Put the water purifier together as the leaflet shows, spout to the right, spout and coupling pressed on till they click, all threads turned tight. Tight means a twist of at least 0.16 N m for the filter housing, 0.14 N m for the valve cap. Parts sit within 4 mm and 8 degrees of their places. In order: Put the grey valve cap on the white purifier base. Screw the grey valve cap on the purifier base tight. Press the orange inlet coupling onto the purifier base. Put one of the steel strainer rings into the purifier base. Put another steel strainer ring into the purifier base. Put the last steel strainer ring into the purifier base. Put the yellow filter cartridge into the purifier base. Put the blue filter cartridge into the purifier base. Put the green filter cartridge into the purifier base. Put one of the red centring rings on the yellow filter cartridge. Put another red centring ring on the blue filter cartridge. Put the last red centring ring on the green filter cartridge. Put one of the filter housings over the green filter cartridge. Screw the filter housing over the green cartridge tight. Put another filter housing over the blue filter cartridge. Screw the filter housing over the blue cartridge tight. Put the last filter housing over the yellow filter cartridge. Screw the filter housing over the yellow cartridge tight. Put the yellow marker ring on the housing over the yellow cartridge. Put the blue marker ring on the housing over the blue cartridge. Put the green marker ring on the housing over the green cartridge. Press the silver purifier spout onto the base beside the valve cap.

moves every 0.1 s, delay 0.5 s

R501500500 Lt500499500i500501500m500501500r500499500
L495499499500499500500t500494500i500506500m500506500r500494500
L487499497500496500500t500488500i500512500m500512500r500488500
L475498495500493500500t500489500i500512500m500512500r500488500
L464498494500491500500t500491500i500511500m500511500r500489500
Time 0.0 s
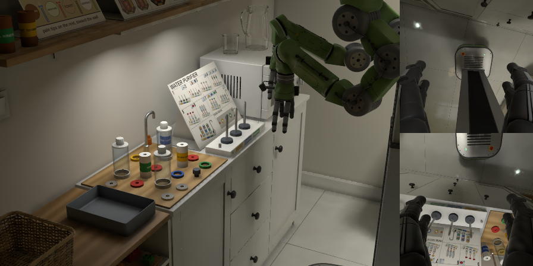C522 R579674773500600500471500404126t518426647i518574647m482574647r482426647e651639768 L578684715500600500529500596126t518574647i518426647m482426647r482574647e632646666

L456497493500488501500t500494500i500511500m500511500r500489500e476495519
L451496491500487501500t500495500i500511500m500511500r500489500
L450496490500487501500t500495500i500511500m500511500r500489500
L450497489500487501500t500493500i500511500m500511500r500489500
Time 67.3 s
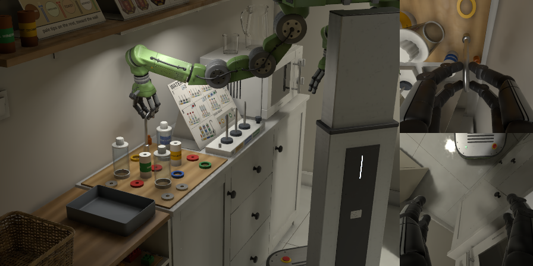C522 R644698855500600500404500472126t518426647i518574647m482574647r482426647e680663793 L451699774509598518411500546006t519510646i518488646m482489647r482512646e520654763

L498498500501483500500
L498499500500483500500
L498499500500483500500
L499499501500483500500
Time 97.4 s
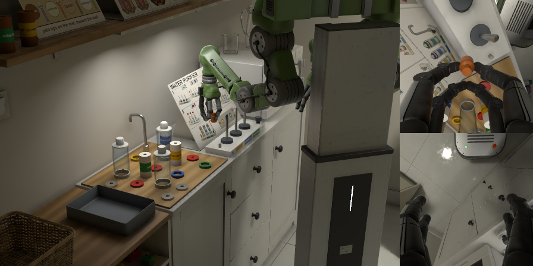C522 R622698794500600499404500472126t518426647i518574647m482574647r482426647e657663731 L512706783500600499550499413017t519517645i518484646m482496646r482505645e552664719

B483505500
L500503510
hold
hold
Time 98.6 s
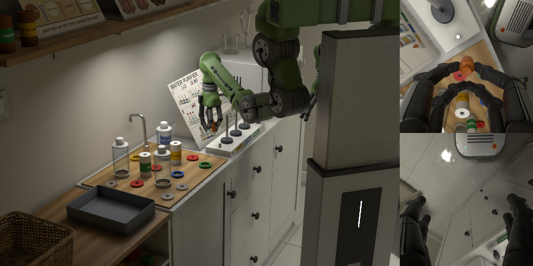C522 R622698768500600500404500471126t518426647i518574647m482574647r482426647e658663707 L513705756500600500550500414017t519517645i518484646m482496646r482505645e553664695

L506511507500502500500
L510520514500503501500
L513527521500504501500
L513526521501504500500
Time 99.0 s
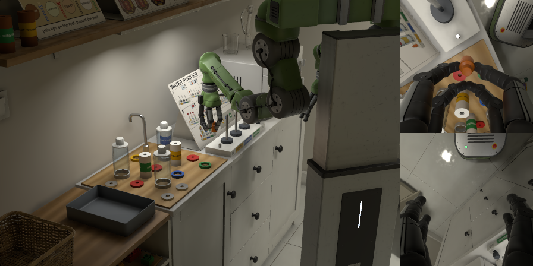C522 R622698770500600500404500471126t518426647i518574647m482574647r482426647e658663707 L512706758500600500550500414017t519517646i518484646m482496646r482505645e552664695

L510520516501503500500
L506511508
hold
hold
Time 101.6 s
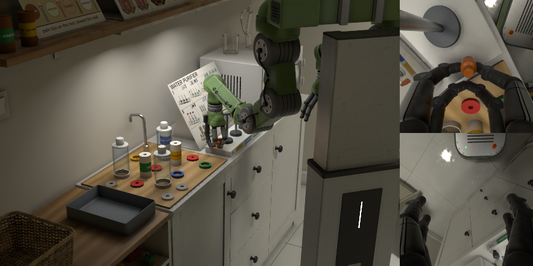C522 R622698769500600500404500471126t518426647i518574647m482574647r482426647e658663707 L518729768501600502544501410015t518518645i518487643m482497645r482505645e552676700

L503497499
L503497500
Lt500471485i500538477m500538471r500463472
Lt500490496i500515495m500515493r500485493
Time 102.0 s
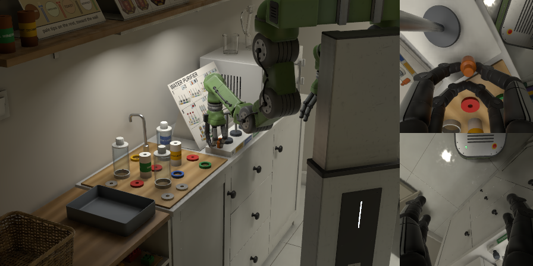C522 R622698769500600500404500471126t518426647i518574647m482574647r482426647e658663707 L518729768500600500544500410015t518518645i518486644m482497645r482505645e553675700

Lt500501500i500500501m500500501r500500501
Li500499500m500499500r500501500
Lt500501499i500499499m500499499r500501499
Lt500501499i500499499m500499498r500501498
Lt500505500i500495500m500494500r500506500
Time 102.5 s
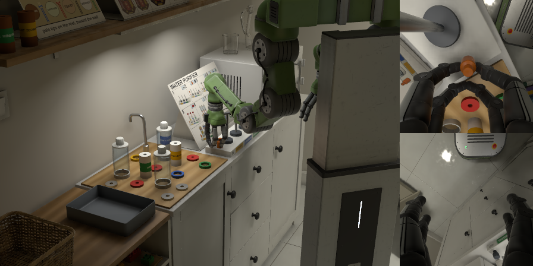C522 R622698769500600500404500471126t518426647i518574647m482574647r482426647e658663707 L518728768499600500544500410017t518519646i518486644m482496646r482506645e553675700

Lt500507501i500492501m500487500r500514501
Lt500505501i500492502m500484501r500514501
Lt500501500i500496501
L500498499t500498500i500500501
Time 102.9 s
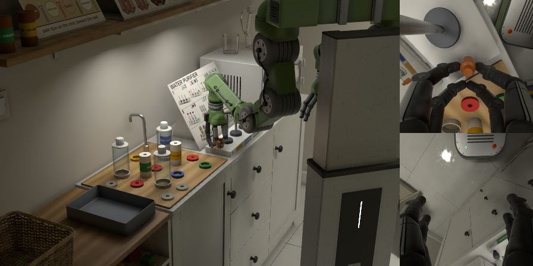C522 R622698769500600500404500471126t518426647i518574647m482574647r482426647e658663707 L518728768500600500544500410022t518521646i518483645m482494646r482508646e553675700

L501492499t500497500
L501485499r500501500
L500482499
L500485499
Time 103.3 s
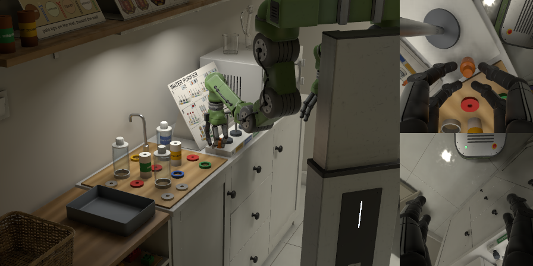C522 R622698769500600500404500471126t518426647i518574647m482574647r482426647e658663707 L518728768500600500544500410036t518527646i518475646m482479647r482522646e553675700

L501491499
hold
hold
hold
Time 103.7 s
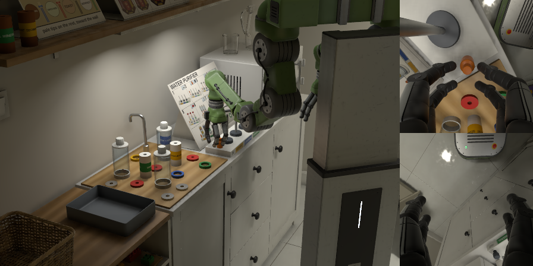C522 R622698769500600500404500471126t518426647i518574647m482574647r482426647e658663707 L518724768500600500544500410032t518524646i518476647m482477647r482523646e553673700

Lm500499500
Lt500507503i500493502m500492502r500508502
Lt500523505i500477504m500477504r500524504
Lt500538502i500461502m500461502r500540502
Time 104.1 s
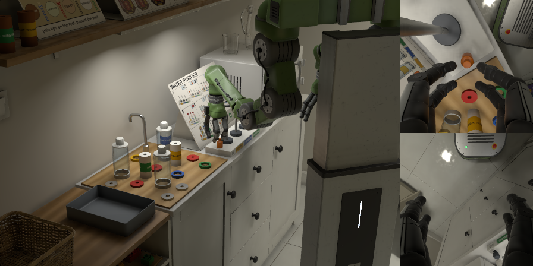C522 R622698769500600500404500471126t518426647i518574647m482574647r482426647e658663707 L518721768500600500544500410032t518524646i518476647m482477647r482523646e552672700

Lt500537498i500459498m500459498r500541498
Lt500528496i500471496m500471496r500528496
Lm500486496
Lt500506498
hold
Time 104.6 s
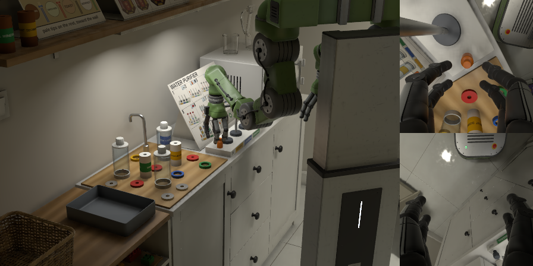C522 R622698769500600500404500471126t518426647i518574647m482574647r482426647e658663707 L518721768500600500544500410076t518547651i518455651m482455651r482546651e552672700

L500499499t500497500i500502500m500502500r500498500
L498498497t500491500i500508500m500508500r500492500
L496497495500501500500t500487500i500511500m500512500r500489500
L495497494t500489499i500510499m500511499r500489499
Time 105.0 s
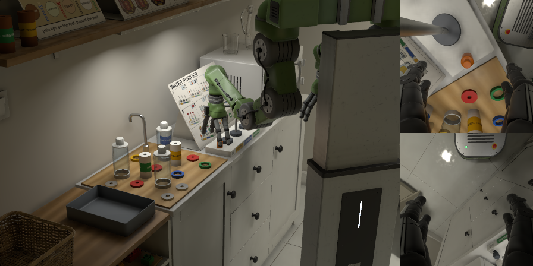C522 R622698769500600500404500471126t518426647i518574647m482574647r482426647e658663707 L518721768500600500544500410126t518574647i518427647m482427647r482573647e552672700

L495496495500501500500t500493499i500510499m500511499r500490499
L495496495t500495500i500510500m500511500r500489500
L495497494500501500500t500495500i500511500m500513500r500488500
L495497494t500494500i500512500m500513498r500488499
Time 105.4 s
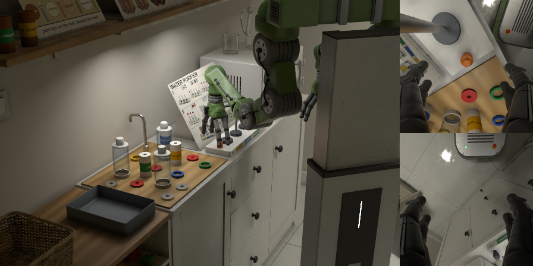C522 R622698769500600500404500471126t518426647i518574647m482574647r482426647e658663707 L517720767500600500544500410115t518565647i518434647m482435647r482565647e552672700

L495496494500501500500t500493500i500511497m500512493r500488494
L495496495t500492500i500511492m500513487r500488489
L494496494500501500500t500491500i500513486m500512487r500487486
L490494489500502500500t500491496i500512487m500509491r500490490
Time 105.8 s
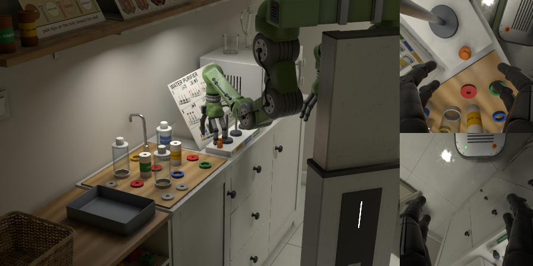C522 R622698769500600500404500471126t518426647i518574647m482574647r482426647e658663707 L515719765500600500542500409094t518557647i518447647m482449647r482552647e552672699

Re500501500 L485491484500503500500t500491491i500504493m500503496r500496494e498492494
Re500502500 L477487476500504500500t500491488i500503497m500502499r500497498e497489491
L470483469500505500500t500488489i500502499
L467481463499506500500t500487496i500508497m500510497r500490497
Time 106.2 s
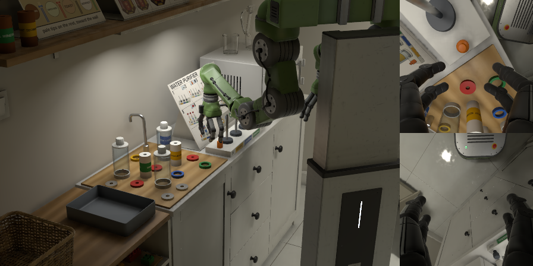C522 R622698769500600500404500471126t518426647i518574647m482574647r482426647e658663707 L513718763500600500541500409068t518547646i518463639m482467635r482535636e551671698

L467480461499506501500t500503503i500502499m500501500r500499500
L468481461499506501500t500503499r500502501
L468481460499506500500t500501496
L469482458499506500500t500496495
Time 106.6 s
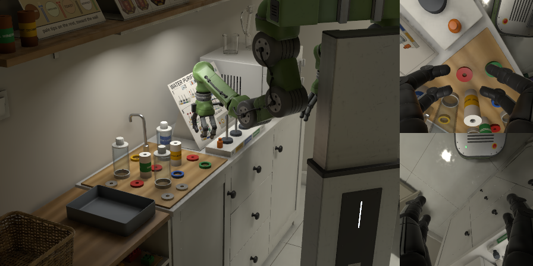C522 R622698769500600500404500471126t518426647i518574647m482574647r482426647e658663707 L503713753501600501536501407048t518533634i518470631m482471631r482529631e550667694

L470483457499506501500t500494498i500510497m500510496r500490496
L471484456499506501500t500487496i500522490m500522489r500478489e491493492
L473485454499507500500t500501500i500497501m500497501r500502501e489496493
L478487452499507500500t500504501i500490504r500510504
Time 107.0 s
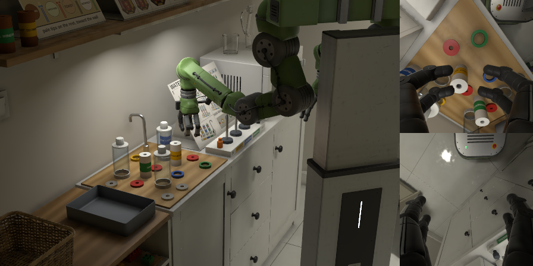C522 R622698769500600500404500471126t518426647i518574647m482574647r482426647e658663707 L488703734501600501526500403042t518531632i518472630m482472631r482528631e548662690

L485490451499507500500e497497489
L499496455499507501500
L513502461500507501500i500498500m500498500
L527512467499507500500e530512488
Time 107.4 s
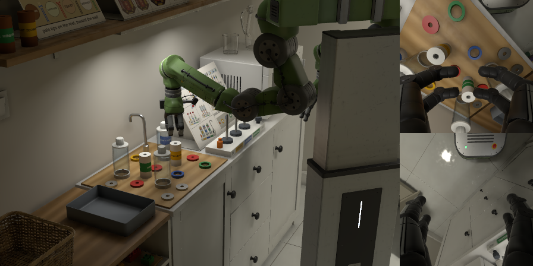C522 R622698769500600500404500471126t518426647i518574647m482574647r482426647e658663707 L476697715500600500516500401027t518524630i518481627m482481627r482519627e544658687

L535523474499506500500
L531535483
L522543491
L510548497
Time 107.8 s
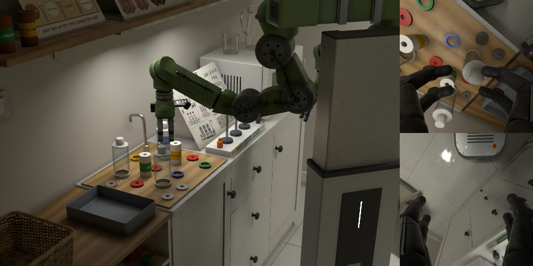C522 R622698769500600500404500471126t518426647i518574647m482574647r482426647e658663707 L477697696500600501506501400041t518529631i518472631m482471631r482528631e547658681

L501547500499499499500e507520499
L497536501500498500500
L498524500
L499511500500499501500
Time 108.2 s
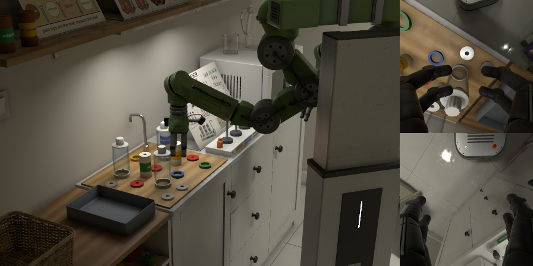C522 R622698769500600500404500471126t518426647i518574647m482574647r482426647e658663707 L488710690499600501502501400041t518528631i518472631m482471631r482528631e561669678

hold
hold
hold
L501507499
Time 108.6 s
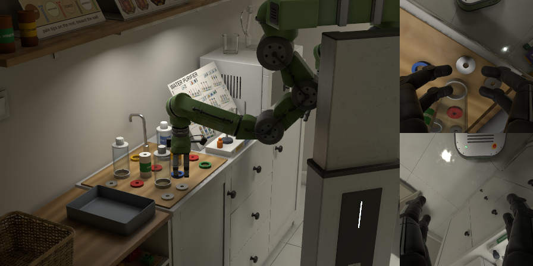C522 R622698769500600500404500471126t518426647i518574647m482574647r482426647e658663707 L487727690500600500504500400041t518528631i518472631m482471631r482528631e562676678

L501514499
L501521500
L501524500t500496500i500503500m500503500r500497500
L502521500t500494500i500505500m500505500r500495500
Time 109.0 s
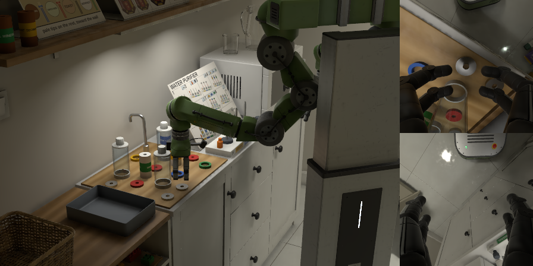C522 R622698769500600500404500471126t518426647i518574647m482574647r482426647e658663707 L487727691500600500504500400041t518528631i518472631m482471631r482528631e562676678

L501514500i500505500m500505500r500495500
L501507500i500505500m500505500r500495500
L501502499t500499500i500505500m500505500r500495500
Lt500499500i500505500m500505500r500495500
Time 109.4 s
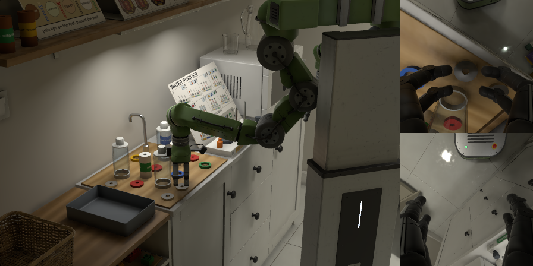C522 R622698769500600500404500471126t518426647i518574647m482574647r482426647e658663707 L488735691500600500504500400040t518528631i518472631m482472631r482528631e563679678

Lt500498500i500499500m500505500r500500499
Lt500501499i500502499m500502499r500498499
L501499500t500497498i500507497m500506497r500492497
L500493500t500494496i500513494m500511494r500487494
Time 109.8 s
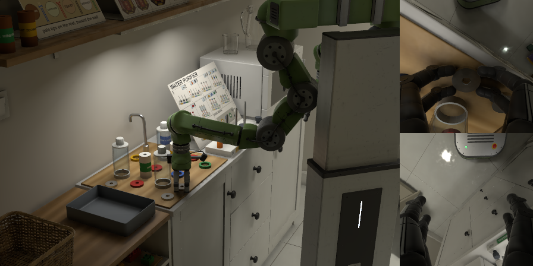C522 R622698769500600500404500471126t518426647i518574647m482574647r482426647e658663707 L488739691500600500504500400028t518522631i518478631m482478631r482522631e563680677

L500485499t500495498i500509496m500508496r500490496
L501483499
L501485499
L500491500i500510496m500509496r500490496
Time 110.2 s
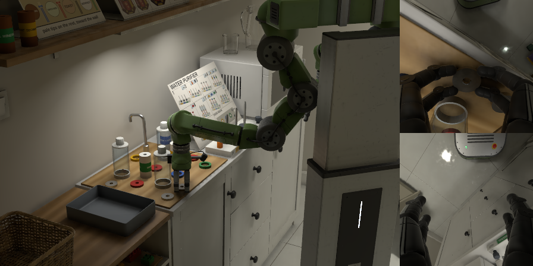C522 R622698769500600500404500471126t518426647i518574647m482574647r482426647e658663707 L488739691500600500504500400028t518522630i518479630m482480631r482521631e564680677

hold
Lt500495497r500489495
Lt500494497
L501497499i500511495m500510495
